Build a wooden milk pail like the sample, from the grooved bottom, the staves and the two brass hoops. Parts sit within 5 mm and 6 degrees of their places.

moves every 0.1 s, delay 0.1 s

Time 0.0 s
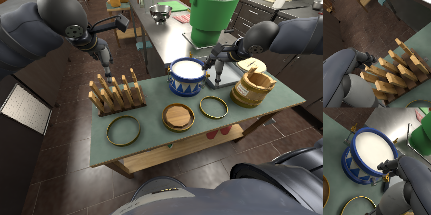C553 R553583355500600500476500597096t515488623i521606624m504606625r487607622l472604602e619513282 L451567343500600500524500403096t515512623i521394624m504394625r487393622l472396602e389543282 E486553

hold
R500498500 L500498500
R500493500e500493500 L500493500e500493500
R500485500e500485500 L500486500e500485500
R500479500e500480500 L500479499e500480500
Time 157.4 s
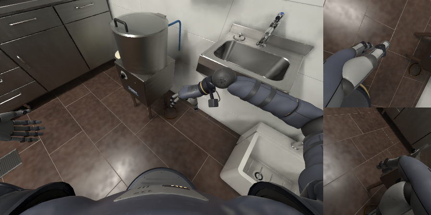C555 R527618333500600499405500530096t515488623i524606624m506607625r490540567l479539560e616578285 L384598305576545547555417491032t569412587i532370609m506361616r479369610l454389596e379595211 E500555

R500519500e500519500 L500519500e500519500
R500519500e500519500 L500519500e500519500
R500519500e500519500 L500519500e500519500
R500518500e500519500 L500518500e499519500
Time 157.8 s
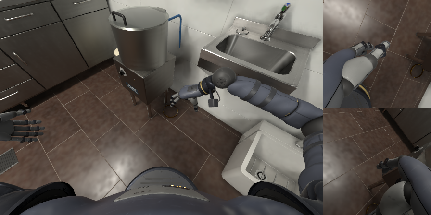C555 R527618333500600500405500530096t515488623i524606624m506607625r490540567l479539560e616578285 L384598305576545547555417491032t569412587i532370609m506361616r479369610l454389596e379595211 E500555

R500515499e501518501 L500515500e498518501
R500511500e501514501 L500511500e498515501
R500507500e500509500 L500507499e499510501
R500504500e500505500 L500504499e500505500
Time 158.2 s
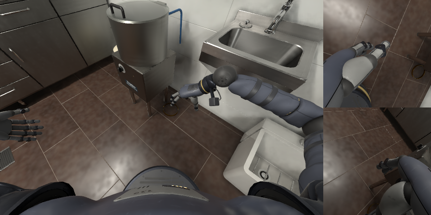C555 R527616333500600500405500530096t515488623i524606624m506607625r490540567l479539560e617577285 L384596304576545547555417491032t569412587i532370609m506361616r479369610l454389596e378594211 E500555

L501502500
hold
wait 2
R501501500
R501503500 L500503500
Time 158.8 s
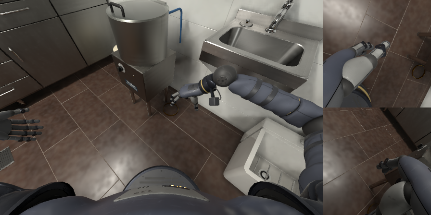C555 R527616333500600500405500530096t515488623i524606624m506607625r490540567l479539560e617577285 L384596305576545547555417491032t569412587i532370609m506361616r479369610l454389596e378594211 E500555

R500506500e500506500 L500506500e500505499
R500509500e500510500 L500509500e500510500
R500512500e500513500 L500512500e500513500
R500515500e500515500 L500515500e500516500
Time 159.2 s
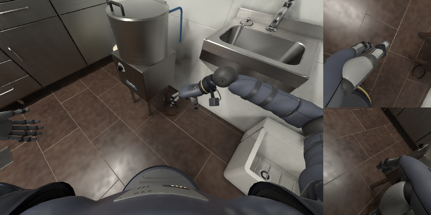C555 R527616333500600499405500530096t515488623i524606624m506607625r490540567l479539560e617578285 L384597305576545547555417491032t569412587i532370609m506361616r479369610l454389596e378595211 E500555

R500519500e500519500 L500519500e500519500
R500522500e500521500 L500522500e501521499
R500525500e500522499 L500525500e502522498
R500524500e500521500 L500524500e501521499
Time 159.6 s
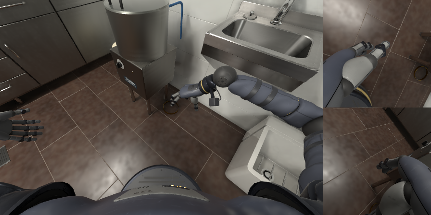C555 R527617333500600499405500530096t515488623i524606624m506607625r490540567l479539560e616579285 L384597305576545547555417491032t569412587i532370609m506361616r479369610l454389596e379596211 E500555

R500522500e500521500 L500522500e500521499
R500521500e500522500 L500521500e500522500
R500521500e500522500 L500521500e500522500
R500522500e500522500 L500522500e501522500
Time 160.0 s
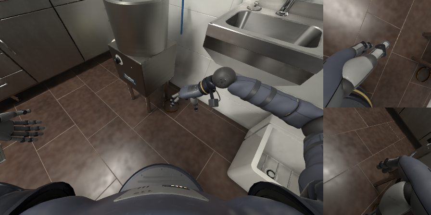C555 R527618333500600500405500530096t515488623i524606624m506607625r490540567l479539560e616579285 L384598305576545547555417491032t569412587i532370609m506361616r479369610l454389596e379596211 E500555

R500521500e500521500 L500521500e500521500
R500521500e500521500 L500521500e500521500
R500521500e500521500 L500521500e500521500
R500521500e500521500 L500520500e500521500
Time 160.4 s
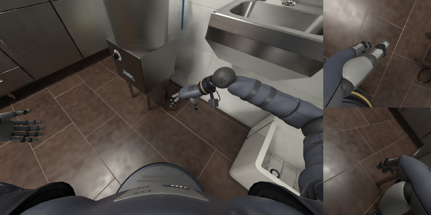C555 R527618333500600500405500530096t515488623i524606624m506607625r490540567l479539560e616579285 L384598305576545547555417491032t569412587i532370609m506361616r479369610l454389596e379596211 E500555

R500520500e500520500 L500519500e500520500
R500519499e500519500 L500519500e500519500
R500519499e500519500 L500519500e500519500
R500520500e500520500 L500520499e500520499
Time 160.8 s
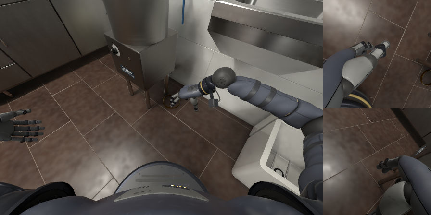C555 R527618333500600500405500530096t515488623i524606624m506607625r490540567l479539560e616579285 L384598305576545547555417491032t569412587i532370609m506361616r479369610l454389596e379596211 E500555

R500520500e500520500 L500520499e500520500
R500519500e500520500 L500520500e500520500
R500519500e500520500 L500519500e500520500
R500520500e500520500 L500519500e499520500
